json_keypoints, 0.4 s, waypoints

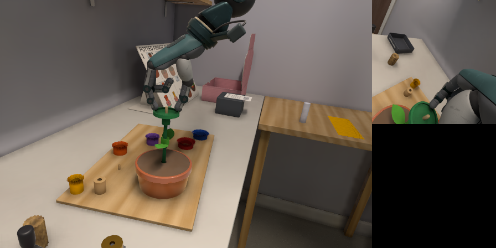R 358 344 981, 0 0 -100, 68 73 0, 19, tips 15 24 124, 16 70 125, 6 44 74. Camera 9 661 1130, 63 -68 -37, -71 -70 7
{"arm": {"points": [358.4, 344.9, 1101.4, 345.0, 330.4, 981.5, 371.1, 358.6, 981.3], "thumb": [15.4, 23.5, 123.9], "index": [15.8, 70.4, 124.7], "middle": [6.3, 43.7, 73.8]}}

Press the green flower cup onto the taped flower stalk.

{"arm": {"points": [358.7, 345.9, 1088.2, 343.6, 329.7, 968.3, 372.3, 360.7, 968.0], "thumb": [15.0, 21.7, 124.4], "index": [14.8, 72.3, 125.2], "middle": [6.3, 43.7, 74.9]}}
